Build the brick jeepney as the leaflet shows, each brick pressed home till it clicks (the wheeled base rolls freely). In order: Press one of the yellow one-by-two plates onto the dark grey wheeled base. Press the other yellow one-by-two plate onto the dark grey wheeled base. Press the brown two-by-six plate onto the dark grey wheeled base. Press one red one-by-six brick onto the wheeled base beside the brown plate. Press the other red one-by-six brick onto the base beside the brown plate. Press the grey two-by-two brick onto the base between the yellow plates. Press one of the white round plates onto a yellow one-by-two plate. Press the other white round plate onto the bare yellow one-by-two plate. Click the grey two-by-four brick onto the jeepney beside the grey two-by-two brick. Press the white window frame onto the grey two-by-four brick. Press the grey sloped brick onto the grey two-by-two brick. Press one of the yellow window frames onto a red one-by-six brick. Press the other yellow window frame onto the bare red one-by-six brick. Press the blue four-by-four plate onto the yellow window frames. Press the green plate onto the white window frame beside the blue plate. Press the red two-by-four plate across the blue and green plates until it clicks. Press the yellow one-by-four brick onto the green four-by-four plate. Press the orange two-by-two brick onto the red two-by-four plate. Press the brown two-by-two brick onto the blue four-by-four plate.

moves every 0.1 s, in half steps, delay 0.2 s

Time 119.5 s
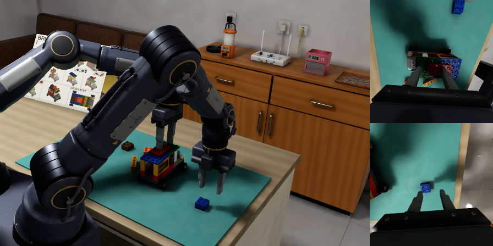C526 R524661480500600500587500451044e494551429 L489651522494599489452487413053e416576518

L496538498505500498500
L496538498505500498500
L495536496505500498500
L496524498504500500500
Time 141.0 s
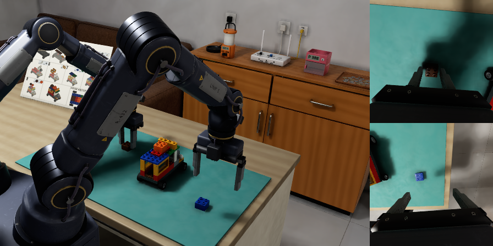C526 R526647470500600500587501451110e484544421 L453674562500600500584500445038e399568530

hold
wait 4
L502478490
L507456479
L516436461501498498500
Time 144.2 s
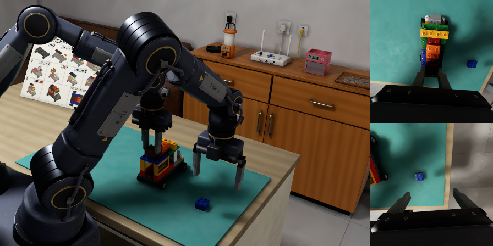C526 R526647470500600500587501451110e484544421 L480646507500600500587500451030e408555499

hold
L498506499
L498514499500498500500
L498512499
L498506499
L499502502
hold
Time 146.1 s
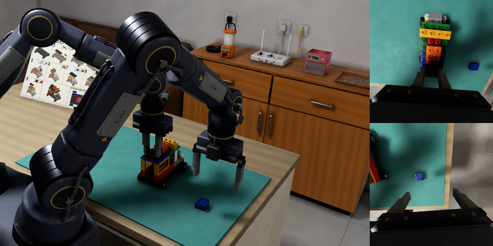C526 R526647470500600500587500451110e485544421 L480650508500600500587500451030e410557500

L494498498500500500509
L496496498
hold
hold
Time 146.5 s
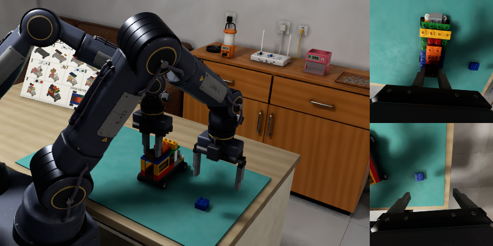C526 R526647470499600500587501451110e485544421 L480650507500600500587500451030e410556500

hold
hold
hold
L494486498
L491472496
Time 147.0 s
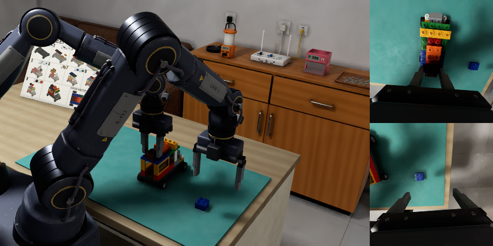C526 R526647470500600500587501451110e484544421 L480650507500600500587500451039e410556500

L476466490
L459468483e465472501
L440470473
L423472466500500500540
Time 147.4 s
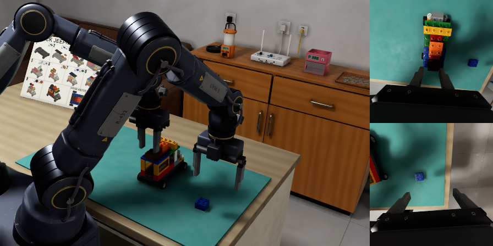C526 R526647470499600500587501451110e484544421 L476644505500600500587500451039e405551499

L422474463500500500540
L431478469500500500540
L452484480499500502540
L470488488499500502540
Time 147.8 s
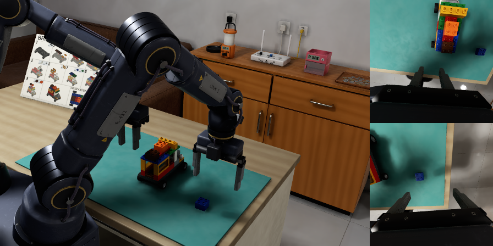C526 R526647470499600500587501451110e484544421 L460638498501600500587499451039e391542497

L486492492500500500540
L493496497500500500540
L496500500500500500540
L497500501500500500540
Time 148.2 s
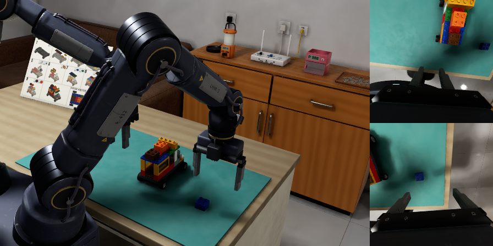C526 R526647470499600500587501451110e484544421 L457637496500600500587500451041e388540496

L498498499500500500540
L498498499500500500539
hold
hold
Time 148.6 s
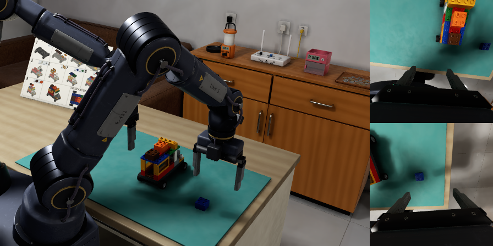C526 R526647470500600500587501451110e484544421 L457637496500600500587500451079e388540496

hold
hold
hold
hold
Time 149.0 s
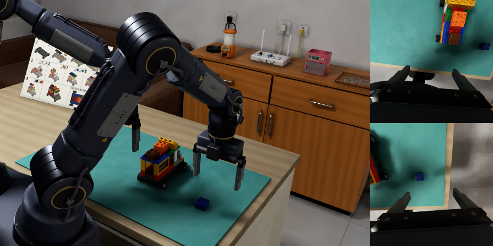C526 R526647470500600500587501451110e484544421 L457637496500600500587500451109e388540496

hold
hold
hold
hold
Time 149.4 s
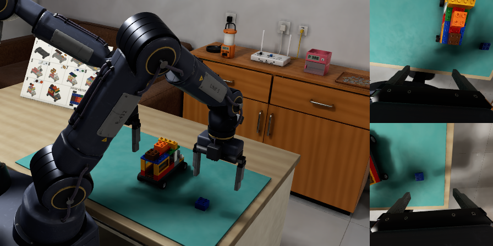C526 R526647470500600500587501451110e484544421 L457637496500600500587500451109e388540496

hold
hold
hold
hold
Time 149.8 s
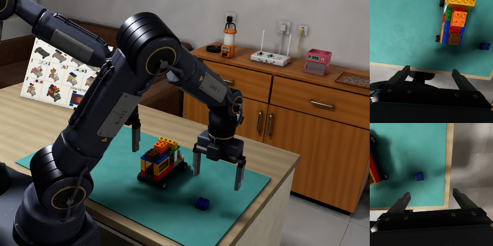C526 R526647470500600500587501451110e484544421 L457637496500600500587500451109e388540496

done
